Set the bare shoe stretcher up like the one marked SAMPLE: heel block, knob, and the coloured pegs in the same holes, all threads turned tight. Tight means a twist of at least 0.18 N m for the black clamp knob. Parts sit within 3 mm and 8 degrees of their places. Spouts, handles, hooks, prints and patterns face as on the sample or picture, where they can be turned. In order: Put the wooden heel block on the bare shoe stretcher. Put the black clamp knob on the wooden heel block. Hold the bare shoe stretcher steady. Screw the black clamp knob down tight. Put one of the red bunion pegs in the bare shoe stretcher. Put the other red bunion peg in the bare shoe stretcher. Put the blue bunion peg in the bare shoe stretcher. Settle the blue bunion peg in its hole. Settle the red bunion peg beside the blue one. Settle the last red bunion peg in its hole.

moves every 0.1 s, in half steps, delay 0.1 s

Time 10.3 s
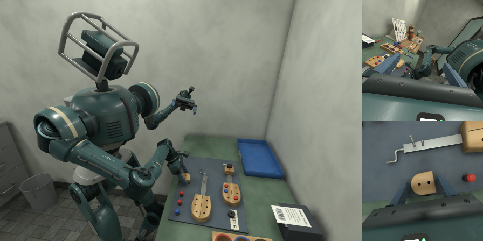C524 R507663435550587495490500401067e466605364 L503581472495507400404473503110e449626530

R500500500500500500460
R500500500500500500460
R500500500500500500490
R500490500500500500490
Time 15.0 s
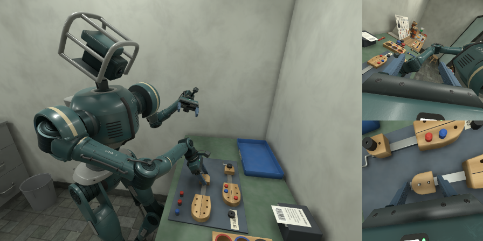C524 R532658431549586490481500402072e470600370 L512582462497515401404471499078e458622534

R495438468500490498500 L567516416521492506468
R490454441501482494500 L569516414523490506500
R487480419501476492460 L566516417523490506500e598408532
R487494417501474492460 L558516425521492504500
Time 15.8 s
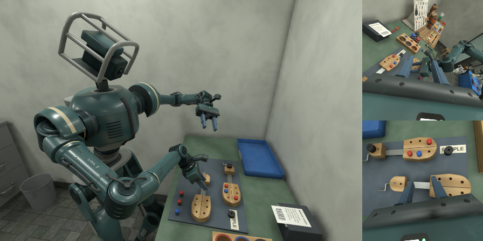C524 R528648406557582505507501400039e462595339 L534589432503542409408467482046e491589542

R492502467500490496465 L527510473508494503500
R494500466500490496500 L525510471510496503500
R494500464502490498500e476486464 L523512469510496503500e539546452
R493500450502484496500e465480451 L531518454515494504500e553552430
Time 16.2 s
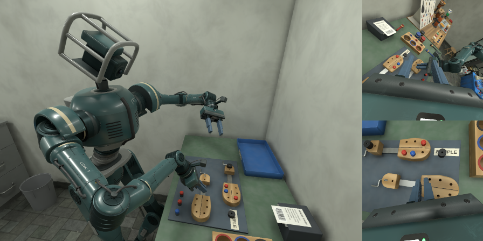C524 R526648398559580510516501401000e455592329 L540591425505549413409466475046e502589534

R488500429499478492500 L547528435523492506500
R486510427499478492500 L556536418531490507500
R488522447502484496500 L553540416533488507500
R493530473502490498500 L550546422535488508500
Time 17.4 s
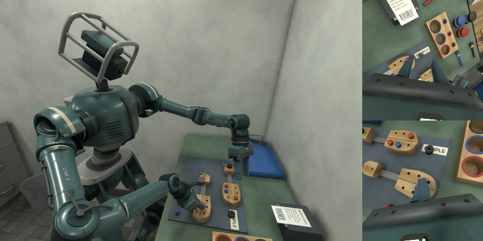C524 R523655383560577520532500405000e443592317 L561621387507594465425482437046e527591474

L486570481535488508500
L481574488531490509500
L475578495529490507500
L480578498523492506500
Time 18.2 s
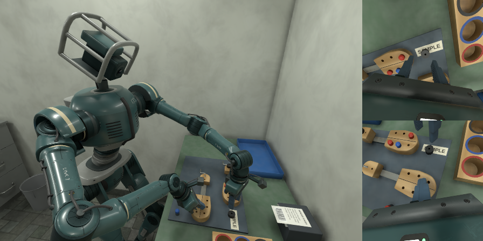C524 R523655384560577520532500405000e443592317 L555651383500600500434500425046e521594450

L500534500
L500522500
L500510500
hold
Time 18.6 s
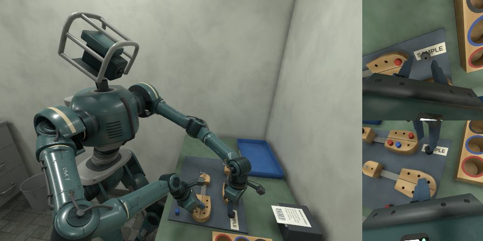C524 R523655383560577520532500405000e443592317 L555657383500600500434500425046e519596449

hold
hold
L497510494
L493520491
L493524491
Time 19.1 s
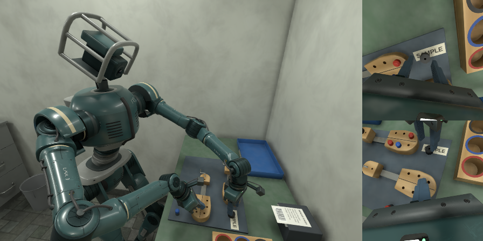C524 R523655384560577520532500405000e443592317 L555658382500600500434500425046e519597449

L497522494
L498520496
L500518500
hold
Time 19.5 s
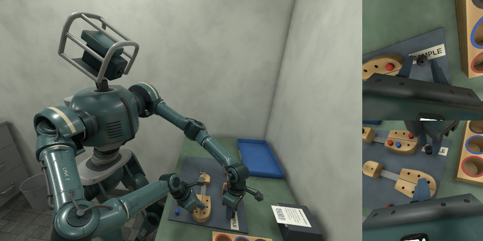C524 R523655383560577520532500405000e443592317 L554663381500600500434500425046e517598446

L500504500
hold
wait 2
L500500500500500500460
L500500500500500500460
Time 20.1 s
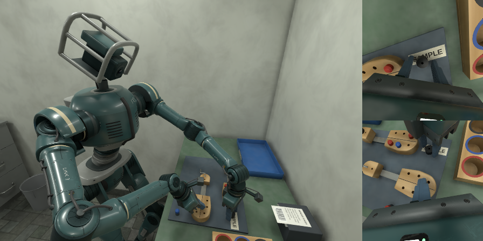C524 R523655383560577520532500405000e443592317 L554664381500600500434500425046e516599446

L500500500500500500460
L500500500500500500467
hold
hold
L500490500
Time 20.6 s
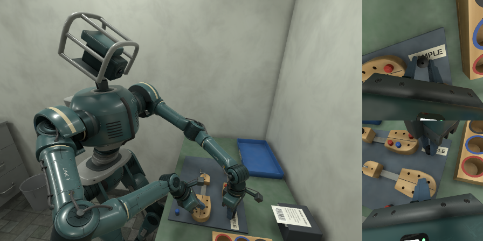C524 R523655383560577520532500405000e443592317 L554664381500600500434500425029e516599446

L500472500
L500450504
L495432513
L487426530
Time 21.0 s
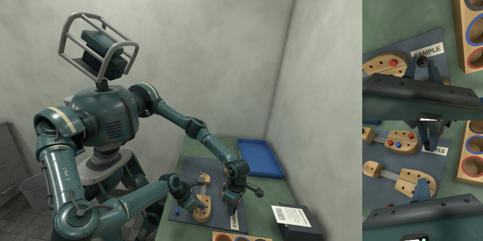C524 R523655383560577520532500405000e443592317 L554654382501600500434500425029e520596450

L475434553e524504572
L467452572e519512586
L463474584
L459490591
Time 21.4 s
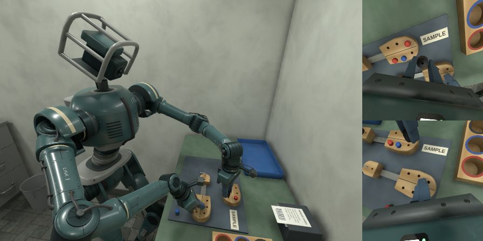C524 R523655383560577520532500405000e443592317 L548644394501600499433500425029e523597463

L457500591
L457502591
L458502593
L458502593
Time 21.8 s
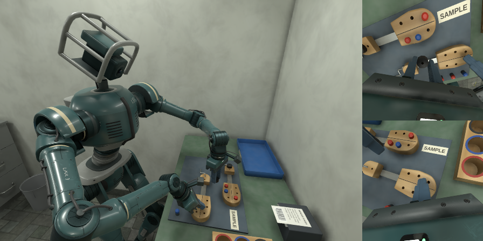C524 R523655383560577520532500405000e443592317 L539643416501600499433500425029e523599489

L459502587
L467512570
L481526544
L490532521
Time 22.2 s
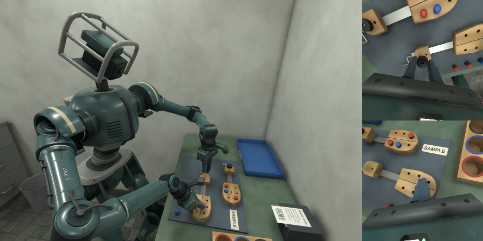C524 R523655384560577520532500405000e443592317 L532646431501600500434500425029e519599505

L497528506500500502500
L500520502
hold
hold
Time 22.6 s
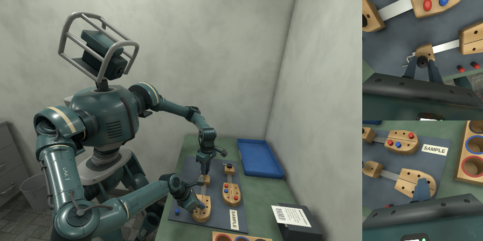C524 R523655383560577520532500405000e443592317 L532650431500600500434500425029e518600506

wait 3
L500506502
L500512502
L500514502
L500512500
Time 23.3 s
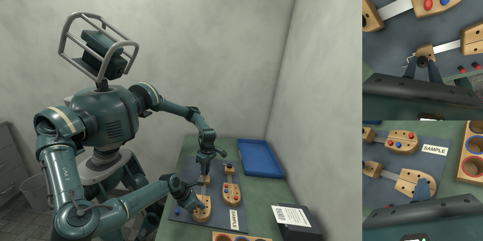C524 R523655384560577520532500405000e443592317 L532652432500600500434500425029e517601506

L500510500
L500510500
L500512500
L500516500
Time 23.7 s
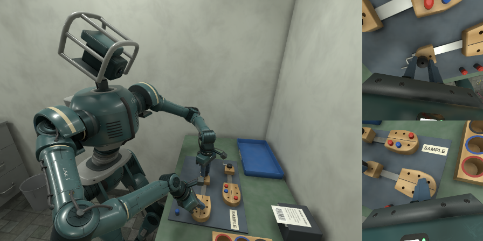C524 R523655384560577520532500405000e443592317 L532653432500600500434500425029e517601506

hold
hold
hold
R498510500 L502506500500522500500
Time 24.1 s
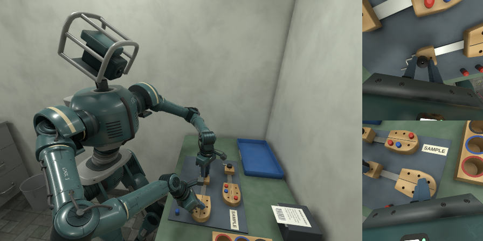C524 R523655384560577520532500405000e443592317 L532655432500600500434500425029e517602506

R496518500 L502506500500548500500
R498520500 L502506500500576500500
R500514500 L502506500500596500500
R500510500 L502506500500608502500
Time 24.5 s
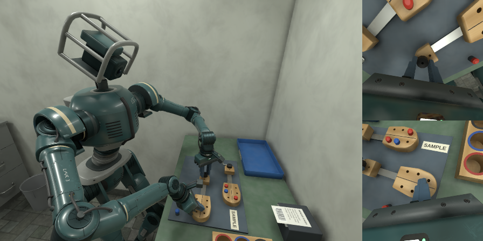C524 R523658384560577520532500405000e443594318 L532655432500600500406500467029e518600506

R500508500 L502504500500612502500
L502504500500610502500
L502504500500612502500
L502504500500612502500
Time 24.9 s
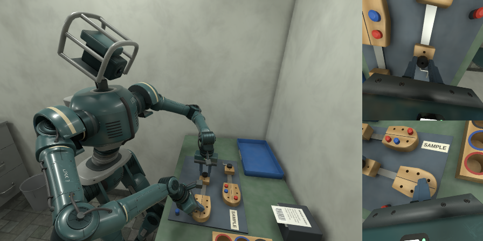C524 R523658384561577520532500405000e442594318 L532655432500600500411500545029e519597506

L502504500500610502500
L504504500500612502500
L504504500500612502500
L504504500500612502500
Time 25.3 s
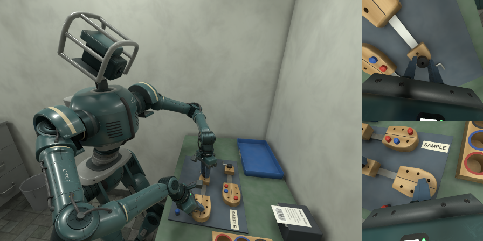C524 R523658384561577520532500405000e442594318 L531655432500600500471500596029e520594506

L504502500500612502500
L502502500500612500500
L502502500500610500500
L502502498500610500500
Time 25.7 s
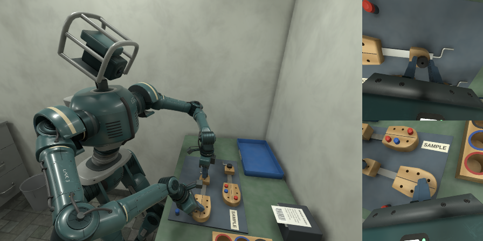C524 R523658384561577520532500405000e442594318 L532655432500600500548500588029e521591506

L502502498500608500500
L502502498500590500500
L502502498500564500500
L502502498500536500500
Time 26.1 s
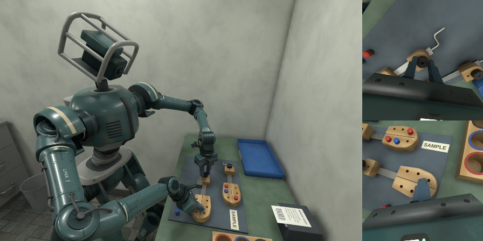C524 R523658384561577520532500405000e442594318 L532655432500600500591500541029e522589506

hold
hold
hold
L502502498500478500510
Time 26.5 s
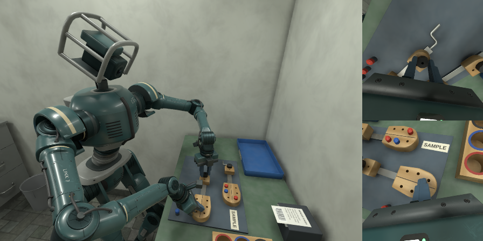C524 R523658384561577520532500405000e442594318 L532655432500600500593500536029e522589506

L502502498500452500509
L502502498500422500500
L500500500500402500500
L500500500500392500500
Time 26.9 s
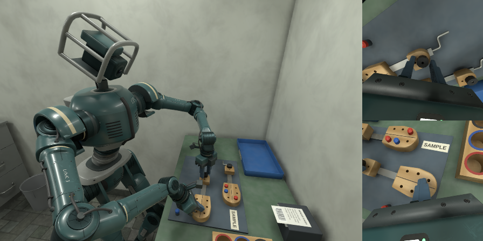C524 R523658384561577520532500405000e442594318 L532655432500600500563500577038e521591506

L500500500500390500500
L500500500500390500500
L500500500500390500500
L502500498500388498500
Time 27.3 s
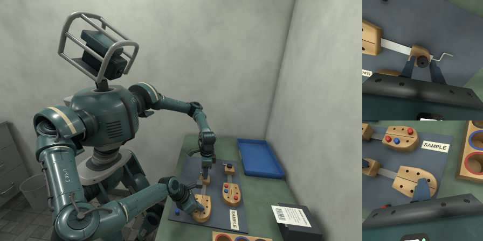C524 R523658384561577520532500405000e442594318 L532655432500600500488500599038e520594506

L500502500502388500500
L500502500500388500500
L500502500500390500500
L500500500500390500500
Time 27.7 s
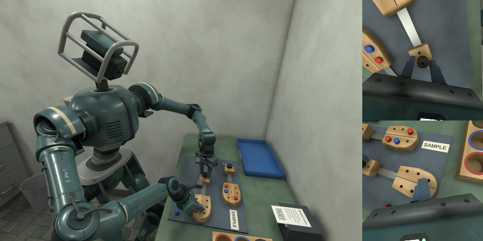C524 R523658384561577520532500405000e442594318 L532655432500600500420500560038e519597506

L502500500500390498500
L502500500500388498500
L500500500500390500500
L500500500500390500500e496510498
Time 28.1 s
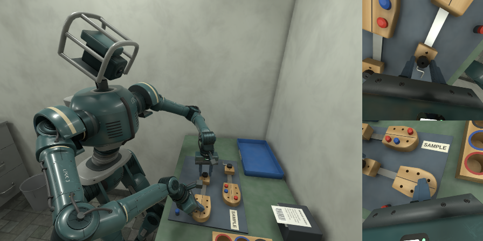C524 R523658384561577520532500405000e442594318 L532655432500600500401500483038e518600506

L500502498502388500500
L500502500502390500500
L500502500500390500500
L502500500500390498500
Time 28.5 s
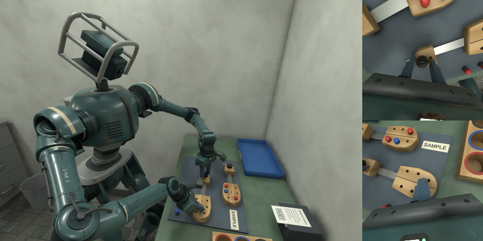C524 R523658384561577520532500405000e442594318 L532655432500600500445500417038e516603506

L500500500500388498500
L500500500500388500500
L500500500500390500500
L502502500502390500500
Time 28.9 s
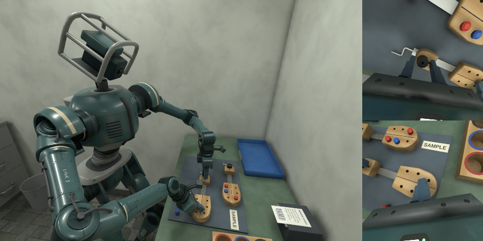C524 R523658384561577520532500405000e442594318 L532655432500600500523500403038e514607505

L500502500502390500500
L500500498500390500500
L500500500500392498500
L500502500500412498500
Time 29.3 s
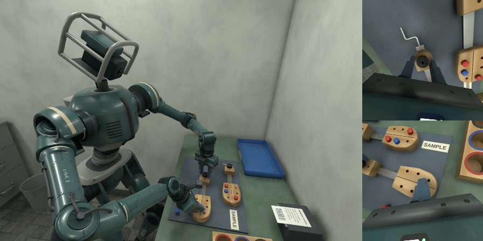C524 R523658384561577520532500405000e442594318 L532655432500600500586500449038e511612504

L502502500500440500462
L502500500500488500500
L502500500500534500500
L500500500500574500500
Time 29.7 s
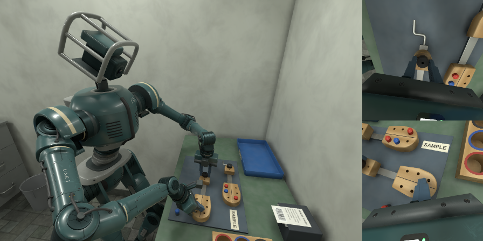C524 R523658384561577520532500405000e442594318 L532655432500600500592500461029e511613503

L500500500500598500500
L500500500500610502500
L502500500500612502500
L502500500500610500500
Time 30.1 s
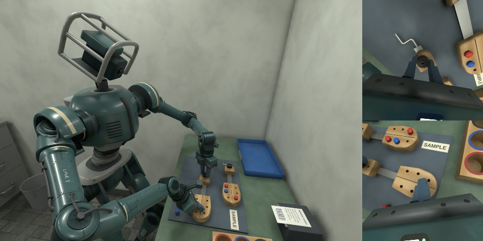C524 R523658384561577520532500405000e442594318 L532655432500600500540500408029e513608505

L502500500500610500500
L500500500500610502500
L500500498500610502500
L500500498500612502500
